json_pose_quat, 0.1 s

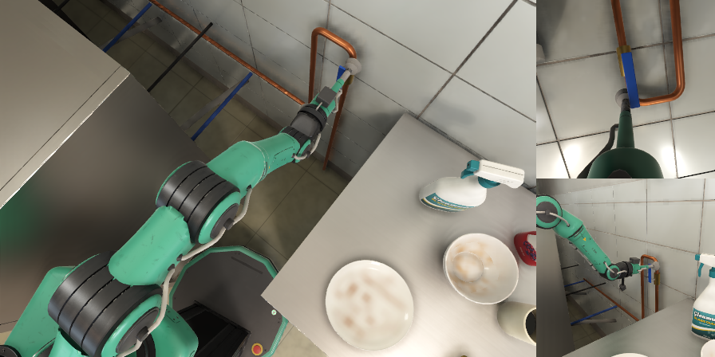R 825 -130 1026, 97 -15 -18, 17 98 10, 40. Camera 347 -207 1730, 18 20 -96, 44 -89 -10
{"arm": {"position": [0.825, -0.130, 1.026], "rotation": [0.642, 0.097, 0.760, -0.019], "gripper": 0.040}}

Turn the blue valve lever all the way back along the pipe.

{"arm": {"position": [0.824, -0.125, 1.048]}}
